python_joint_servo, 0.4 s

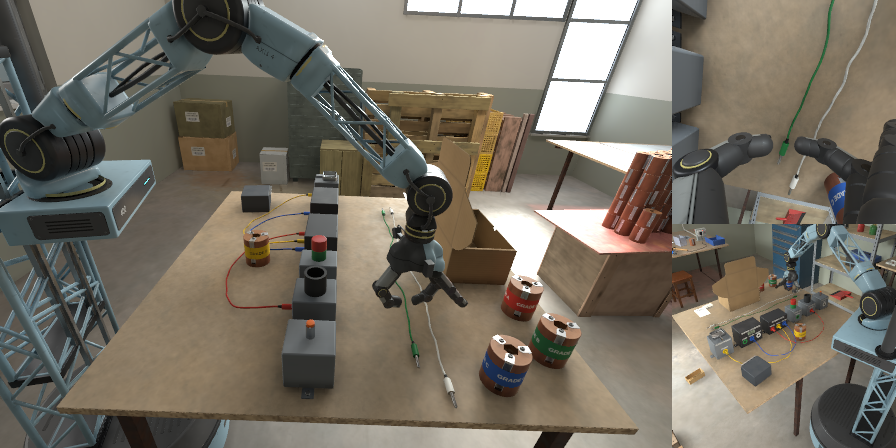R joints 25 55 2 76 -3 49 -21, 798 -328 866, -1 -1 -100, 100 -1 -1, 25, tips 0 -25 157, 30 125 157, 0 23 160, -30 123 158. Torso joints 523. Base. Camera 488 -835 1360, 23 86 -46, 97 -24 4
arm.servo_j([0.440, 0.961, 0.042, 1.331, -0.056, 0.855, -0.367])
arm.gripper.move(0.025)
arm.move_thumb(0.000, -0.025, 0.157)
arm.move_index(0.030, 0.125, 0.157)
arm.move_middle(0.000, 0.023, 0.160)
arm.move_ring(-0.030, 0.123, 0.158)
torso.move(0.523)
base.move(0.000, 0.000, 0.000)

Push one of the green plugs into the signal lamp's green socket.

arm.servo_j([0.488, 1.072, 0.019, 1.211, -0.034, 0.859, -0.342])
arm.move_thumb(0.000, -0.026, 0.158)
arm.move_index(0.030, 0.124, 0.157)
arm.move_ring(-0.030, 0.126, 0.157)
